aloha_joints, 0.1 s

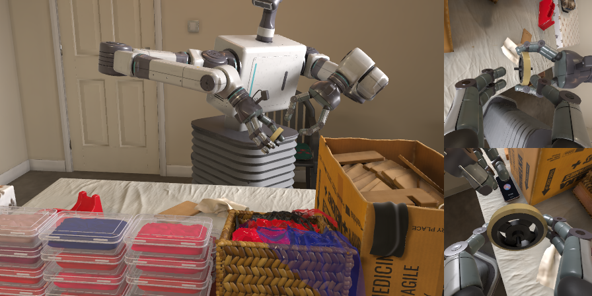R joints 80 109 -69 132 -86 39 -89, 496 -339 184, 63 29 -72, 40 -91 -2, 79, tips 0 -50 146, 12 46 147, -12 47 147. L joints 91 -10 -64 52 -79 78 -90, 534 -290 237, -31 -66 -69, -71 -32 62, 40, tips 0 29 145, 12 -28 146, -12 -28 146. Torso joints 156. Camera 1310 -1188 504, -75 60 -28, 63 78 1
[1.582, -0.171, -1.114, 0.902, -1.378, 1.367, -1.574, 0.31, 0.000, 0.029, 0.145, 0.012, -0.028, 0.146, -0.012, -0.028, 0.146, 1.390, 1.894, -1.212, 2.304, -1.502, 0.678, -1.552, 0.63, 0.000, -0.050, 0.146, 0.012, 0.046, 0.147, -0.012, 0.047, 0.147, 0.156]

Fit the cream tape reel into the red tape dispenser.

[1.572, -0.126, -1.139, 1.040, -1.439, 1.282, -1.461, 0.25, 0.000, 0.024, 0.145, 0.012, -0.024, 0.146, -0.012, -0.024, 0.146, 1.391, 1.896, -1.211, 2.306, -1.502, 0.679, -1.552, 0.51, 0.000, -0.032, 0.145, 0.012, 0.031, 0.146, -0.012, 0.031, 0.146, 0.156]
